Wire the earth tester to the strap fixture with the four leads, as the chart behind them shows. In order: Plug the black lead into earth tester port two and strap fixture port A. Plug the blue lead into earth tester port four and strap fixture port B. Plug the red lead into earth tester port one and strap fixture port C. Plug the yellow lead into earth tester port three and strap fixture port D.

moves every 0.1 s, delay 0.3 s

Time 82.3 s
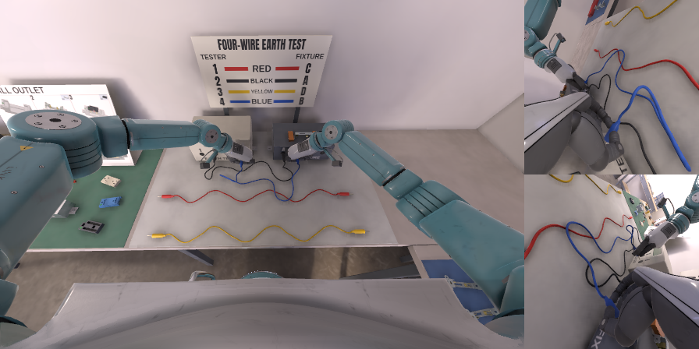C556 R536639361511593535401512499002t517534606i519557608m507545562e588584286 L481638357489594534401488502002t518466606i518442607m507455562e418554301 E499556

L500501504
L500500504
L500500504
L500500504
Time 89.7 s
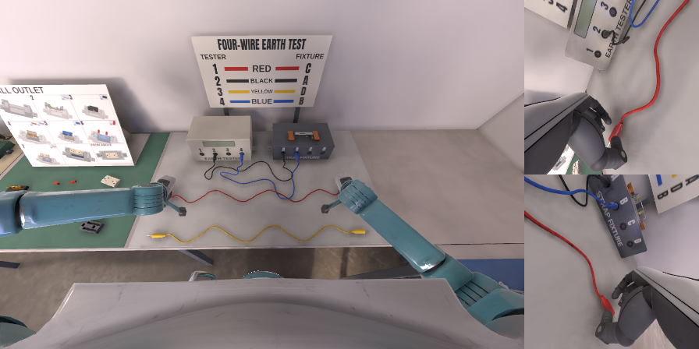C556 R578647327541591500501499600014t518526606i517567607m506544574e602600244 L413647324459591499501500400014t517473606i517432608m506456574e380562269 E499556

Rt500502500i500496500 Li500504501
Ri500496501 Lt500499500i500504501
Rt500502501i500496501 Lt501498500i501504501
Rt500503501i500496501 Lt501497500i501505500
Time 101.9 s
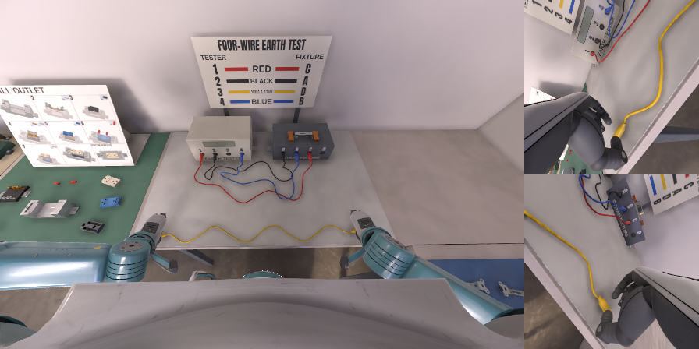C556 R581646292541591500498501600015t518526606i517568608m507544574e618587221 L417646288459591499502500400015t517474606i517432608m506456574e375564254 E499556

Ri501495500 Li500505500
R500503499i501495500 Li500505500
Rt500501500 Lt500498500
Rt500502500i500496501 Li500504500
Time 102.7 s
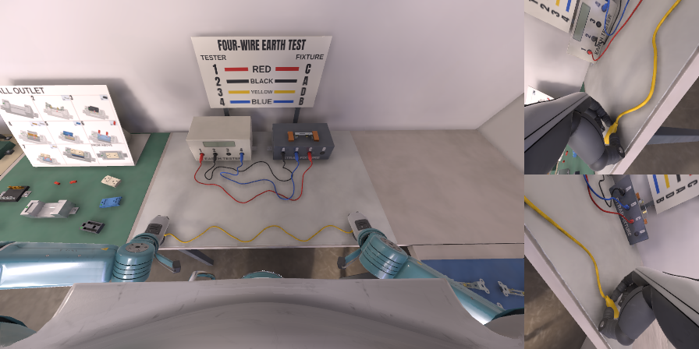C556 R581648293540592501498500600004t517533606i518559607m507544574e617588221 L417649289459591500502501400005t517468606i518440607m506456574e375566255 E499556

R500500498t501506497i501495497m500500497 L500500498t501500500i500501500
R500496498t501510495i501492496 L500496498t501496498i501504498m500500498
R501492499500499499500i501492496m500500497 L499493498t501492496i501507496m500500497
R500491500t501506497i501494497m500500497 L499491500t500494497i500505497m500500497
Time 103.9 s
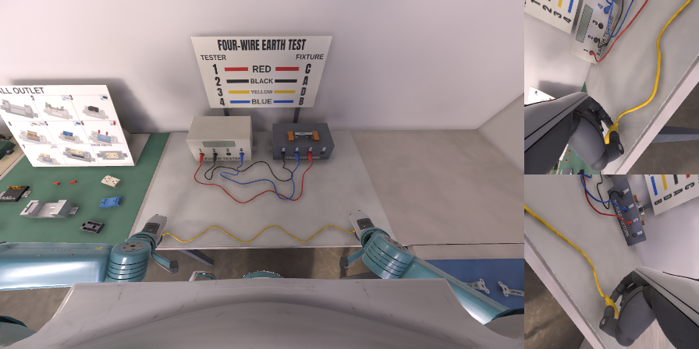C556 R581645292541591501497500600001t518534606i519558607m507544566e618586221 L417645288459591499502500400001t518465606i519442608m506456567e374564254 E499556

R499480524499484499500m500501499 L503479526499517501500
R498479527498482500500 L506476531499518501500
R497479528498482500500 L509476535499518500500m500499499e496482504
R497480529499482500500 L514478536499519500500t500495497i501506497e500485511
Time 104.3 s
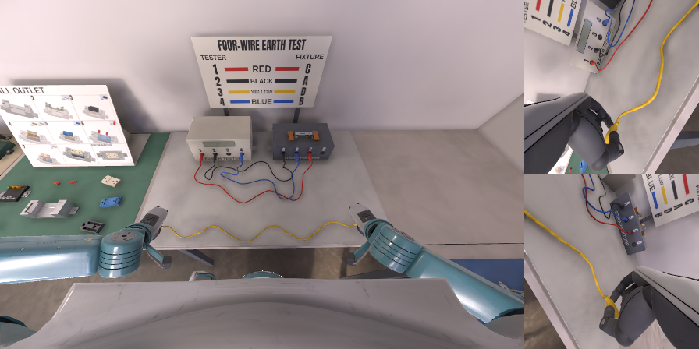C556 R581639300541591507479502598001t518534606i519558607m507544563e623582228 L418639297459591505484498401001t518465606i519442608m506456564e372558252 E499556

R496482530499482500500 L517480536499519501500t500494497i501506496
R494484530498482500500 L522483535499518501500t500493497i501507496
R493486531498482500500 L525487534499518501500t501492496i502508495
R492489531499482499500 L528490533498518501500t500495497i501505497
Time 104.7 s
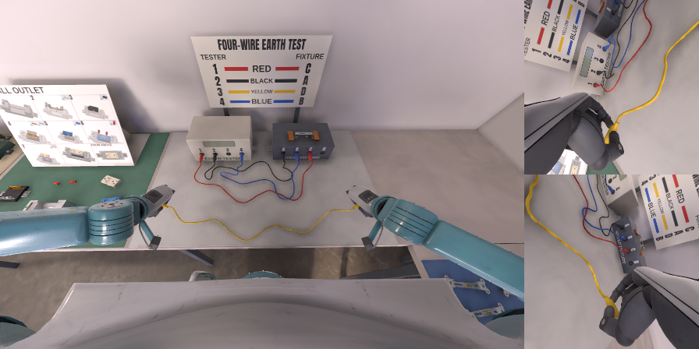C556 R579630312538591516454504589002t518534606i519558607m507545563e627574237 L423629312460591515458496409002t518465606i519442608m506455563e371551256 E499556

R491491531499482499500t501505498i501494497 L530493532498518501500t500497498i500504498
R490493532498482500500t501506498 L532495531499518500500i500504498
R489494533498482500500t501505498 L532497530499519500500
R488497532499482500500t500506498 L533499529499519501500
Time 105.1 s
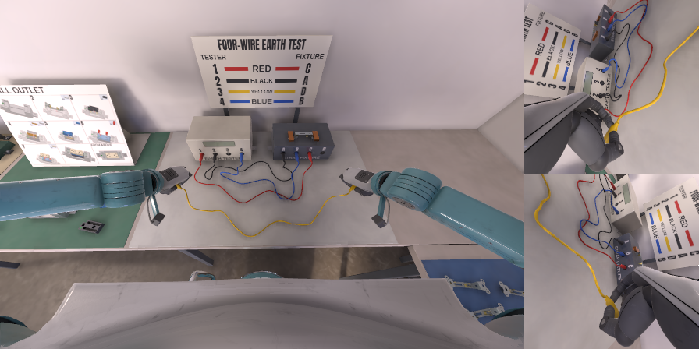C556 R575625326535591523432507573002t518534606i519558607m507545563e627573247 L435624326464590523436493424002t518466606i519442607m506455563e376550267 E499556

R487500531499481500500t500507497i501493496 L533501529499518501500t500496499e524493532
R487503531499481500500t500508496i501492495 L534504528499518501500t500495498i501505497e527492532
R487506531499482499500t501509496i502491495 L533506528499518500500i501504498
R488511530498482499500 L532512527499519500500i501505497
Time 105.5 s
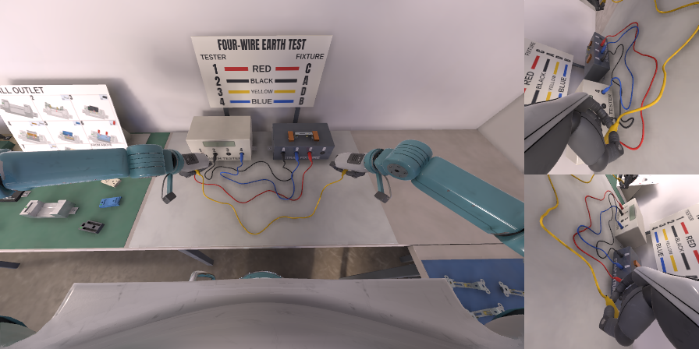C556 R570624340528592529415509552002t518535606i519557607m507545563e622575259 L449624339470591530417491444002t517466606i518442607m506455563e385549280 E499556

R489516527498482499500i502490495 L529517526498519501500t501494497i501506496
R492521522499482500500 L522521521498518501500t501493497i501507496
R495524516499482500500 L513522516499518501500t501492496i502508495e529498518
R498521510499483499500 L506520510500516500500t501491496i502509495e518508509
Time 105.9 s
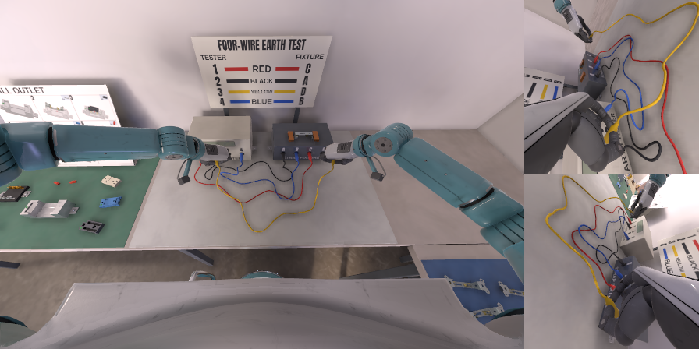C556 R565629353520592533405511528001t518535606i519557608m507545563e614577271 L463629351478591535406489469002t517466606i518443607m506455563e399547293 E499556

R499516506500486499500 L502515506500514500500t500492497i501507496
R500510503500491499500t501508496i502492495 L501510502499510500500t501493497
R500507500500495500500t500504498i501494497 L501506500t500497499i500504498
R501503500500498500500t500503499i500495498 L501503500500502500500i501504498
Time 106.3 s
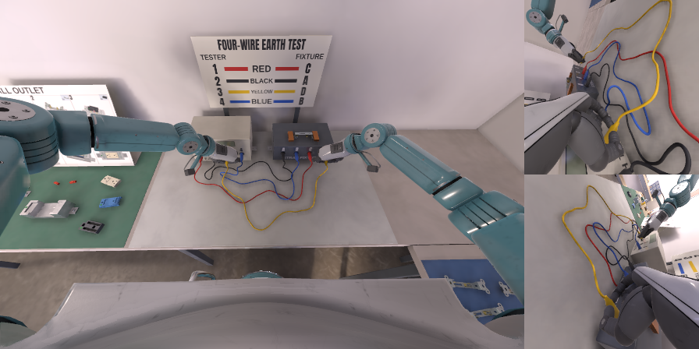C556 R563637358512593536401511504001t518535606i519557608m507545563e606579278 L467637357486591538401488492001t518465606i519443607m506455563e407549298 E499556

Ri500495497
hold
L499500500
hold
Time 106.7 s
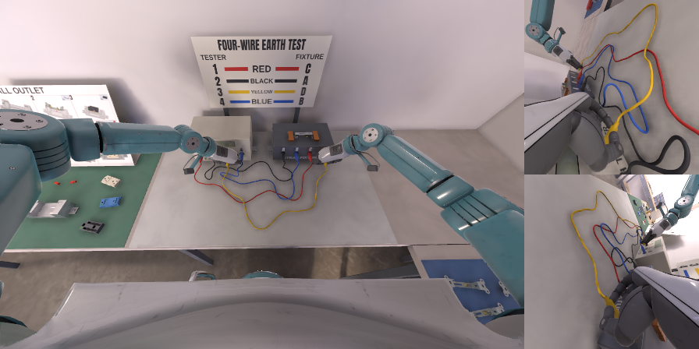C556 R563639358511593536401512500002t518534606i519557608m507545563e605580279 L467639357488591539401488496002t518466606i519443607m506455563e408552297 E499556

hold
R499500503 L501500501
R498500505 L501501503
R498500505 L501501503
R499499504 L501500503
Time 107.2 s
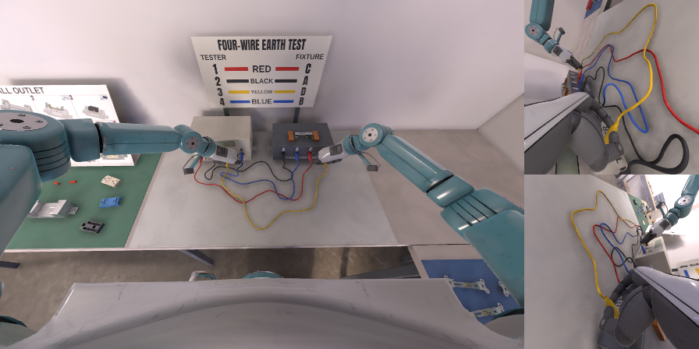C556 R563639358511593536401512500002t518534606i519557608m507545563e605580279 L467639357488591539401488496002t518466606i519443607m506455563e408552297 E499556

R500499504 L500500504
R500500504 L499500505499501500500
R501500504498498500500 L499500504498502500500
R501499503497497500500 L499499504497502500500
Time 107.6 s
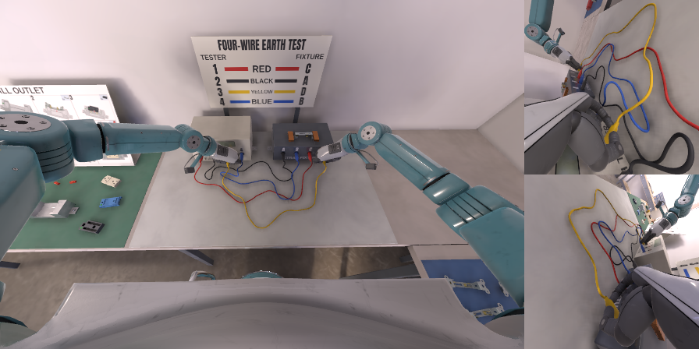C556 R562639360511593536401512500002t518534606i519557608m507545563e603579281 L468639358488591539401488496002t518466606i519443607m506455563e409553298 E499556

R501499502 L499499502498502500500
Rt501505498
R500500501t500504498
L500500501t500495498i501505497
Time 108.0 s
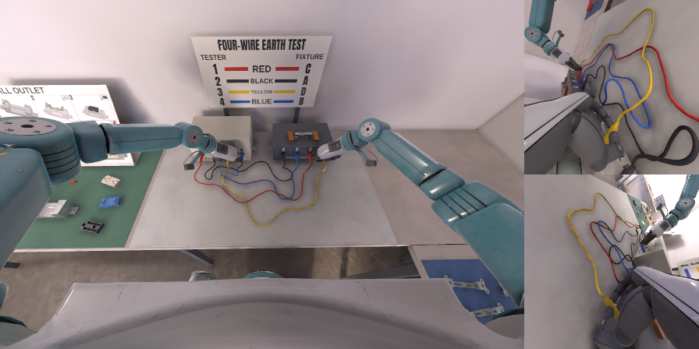C556 R562639362510594534401512497002t518534606i519557608m507545563e601579283 L467639360488593536401488499002t518466606i519443607m506455563e409555298 E499556

Lt500496499i501504498
Rt500505498 Lt500495498i501505497
R500500501500499500500t500508496i501492495 Lt500492497i501507496
R500500503500497500500t502515492i503486491m500500502 L500500503500502500500t501485492i502513491m500500502
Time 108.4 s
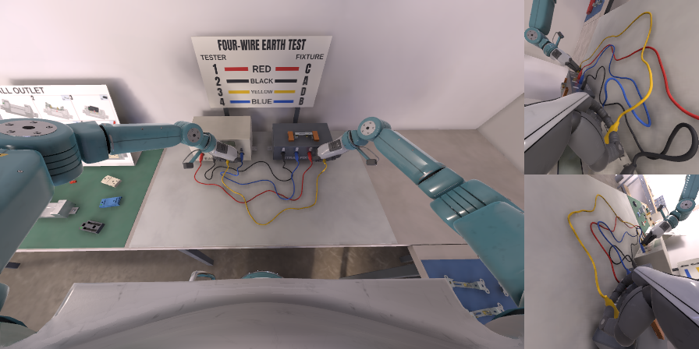C556 R562639362510594534401512497002t518534606i519557608m507545563e601579283 L467639360489593536401488500002t518466606i519443607m506455563e409555298 E499556

R500500506500495500500t503523486i505479485 L500500506500505500500t503478485i504520485
R501499509500494500500t504527481i506476480m500500501 L500499508500506500500t503474481i505524481m500500501
R501498510500494500500m500500499 L500499509500506500500m500500499
R500498510500494500500t502527481i506475479 L500499510500506500500t503473481
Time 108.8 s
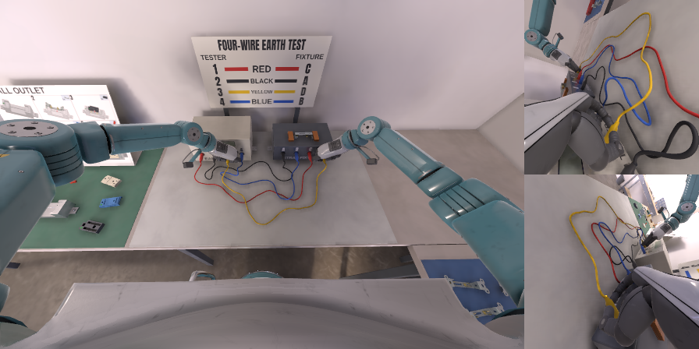C556 R562639363509594534401512493001t519535606i518557607m507545564e600578284 L467639361490593536401488503001t518465606i520443607m506455564e410557298 E499556

R501497511500494500500 L499498512501506500500
R501498512501496500500 L499498513501505500500i506525480m500500499
R500498512501498500500 L500499512
R500498511 L499498512501501500500
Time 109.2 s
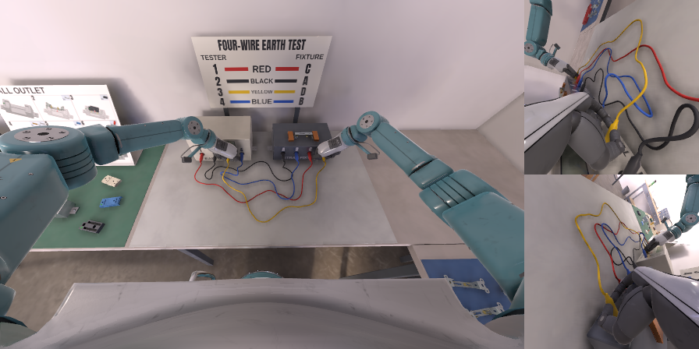C556 R562639366506594534402512484000t521536606i519557608m507545563e595576289 L467639364493593537402488512000t520464606i519442607m506455563e413560299 E499556

R500498512501500500500 L499498512t501474480i506524481
hold
hold
hold
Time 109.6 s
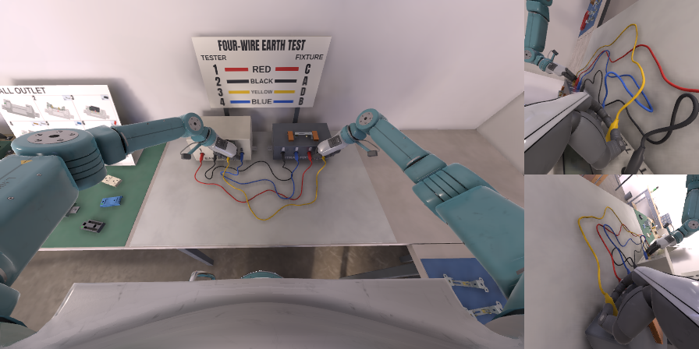C556 R562639367505594534403512481000t522536606i519557608m507545563e593576292 L467639365494593537402488516000t522463606i519442607m506455563e415561299 E499556

hold
L499498511
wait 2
R500499507t499514492i502485492 L500499507t499486492i503514492
R500499503t499500500i500499500 L500500502t499500500i500501500
R500500501t500499500i500501500 L500500501t500501500i500499500
R500501499t499498500i499502500 L500501500t500502500i500499500
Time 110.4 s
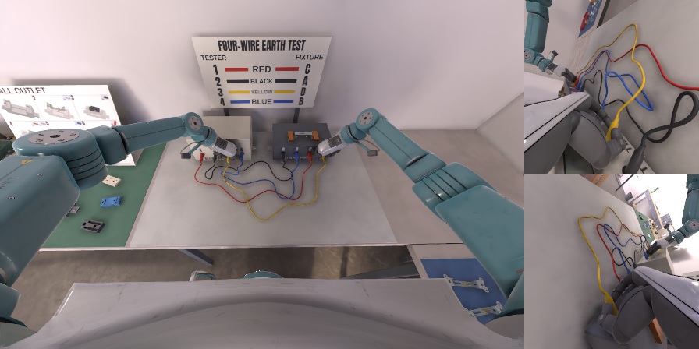C556 R562639367505594534403512481000t522537606i519557608m507545563e593576291 L467639365494593537402488516000t523463606i518442607m506455563e415561299 E499556

Rt500498500 L500501499t500502500i500498500
R500500499t500498500i500502499 L500500499t500502500i500498500
R500495499t498493500i499507500m500499504 L500495498500499500500t498507501i499493500m500501504
R500488497500501500500t496493500m500500506 L500488497t496507502i499495500m500502507e492487501
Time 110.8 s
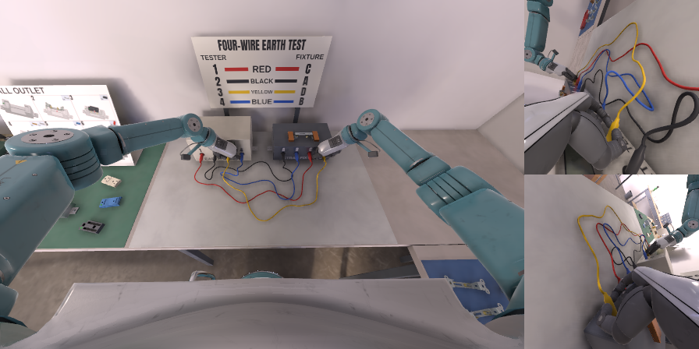C556 R562638366505593535402512482003t522534606i519559608m507545563e595576289 L467638364494592538402488515002t523465606i518441608m506455563e413560298 E499556

R501479494501503500500t496496500i499504500m500500506 L499480493500497500500t495504500m500501509
R503473489502504500500t497500500m499500506 L498473490501496500500
R507465483502504500500m499499505 L494465483501496500500t498499499m500499504
R510461476502504500500t499497500i499503500e535487477 L490460476501496500500t499502500i500497500
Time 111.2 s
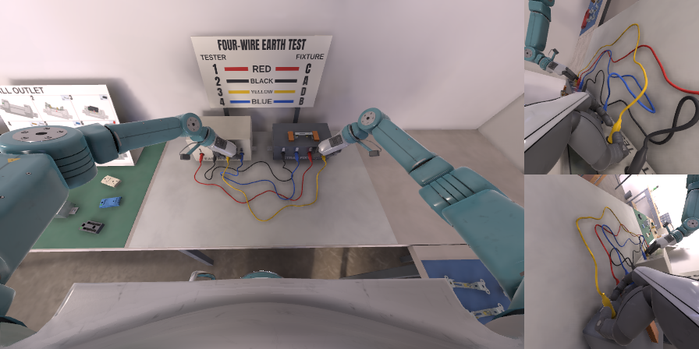C556 R562635365505593535402512483012t520527606i518566608m507544568e599576287 L467635363494592538402488514011t521472607i517435608m506457568e410555298 E499556

R514462469502504501500t499491500i499509500m500500502 L486462469501496500500t499508501i499492500m500500502
R517468465501503501500t499491500i499509500 L484468465501496500500t499510502i499491500e467467478
R517478468501503501500t499494500i499506500 L484478467501496499500t499507500e473476479
R514488475502504500500 L487488473501496499500t499503499
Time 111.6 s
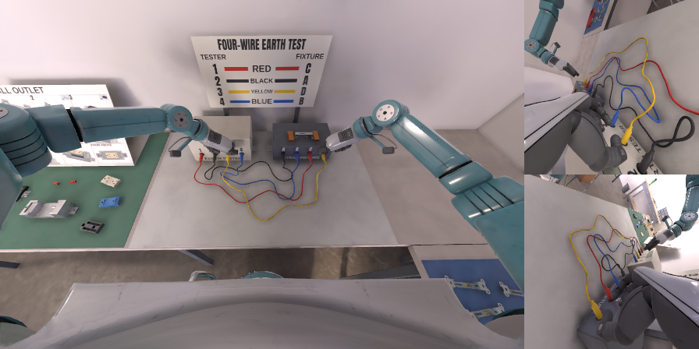C556 R566620357508592538401513490014t517526606i517567608m506543573e613571277 L464620355491592539401487507013t518473606i517433608m506456573e397541293 E499556

R508499485502504500500 L492499484500496500500
R503505494501503501500 L497505494500497500500
R501505499500502501500 L500506499500498500500
R501502500500501500500
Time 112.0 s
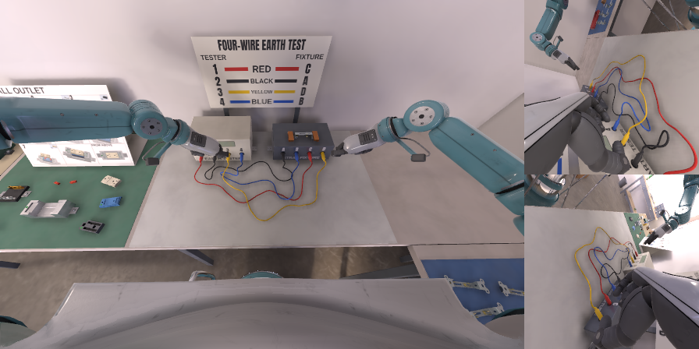C556 R573612345510591540401513496026t516519606i516575608m506544574e623567266 L458612342489591541401488501026t517481607i516425608m506457574e388534285 E499556

hold
hold
L500500500
hold
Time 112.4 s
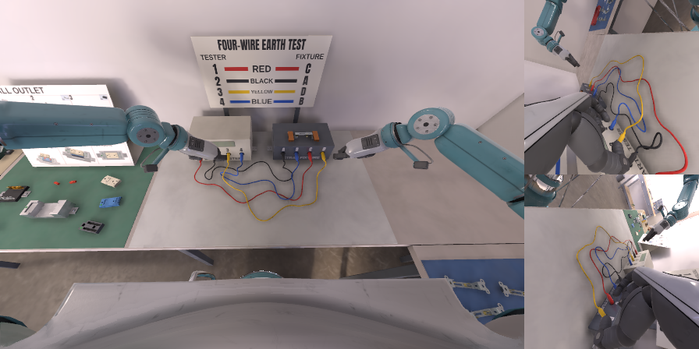C556 R573613344511591541401512498026t516518606i516575608m506544574e624567265 L457614342488591541401488498026t516481606i516425608m506457574e388535285 E499556

hold
hold
hold
hold
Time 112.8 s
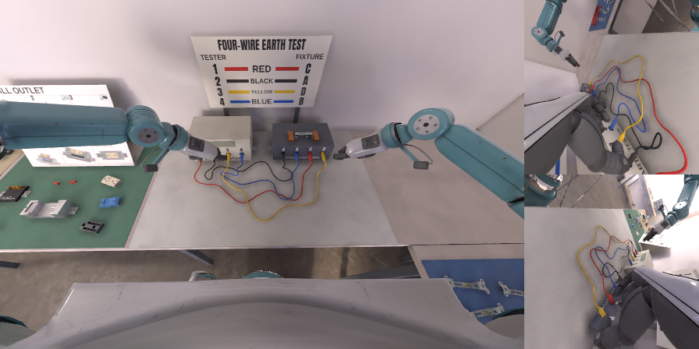C556 R573613344511591540401512498026t516518606i516575608m506544574e624567265 L457614342488591540401488498026t516481606i516425608m506457574e388535285 E499556

hold
hold
hold
hold
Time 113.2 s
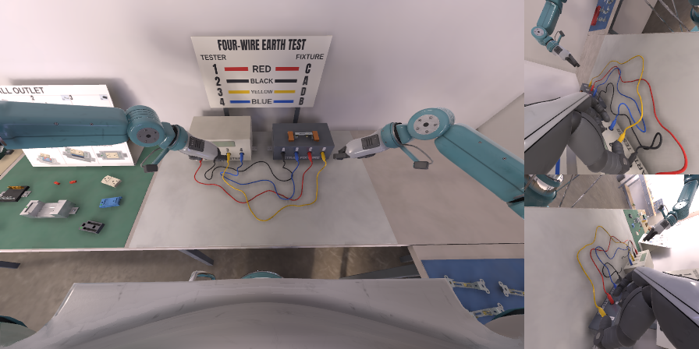C556 R573613344511591541401512498026t516518606i516575608m506544574e624567265 L457614342488591540401488498026t516481606i516425608m506457574e388535285 E499556

done
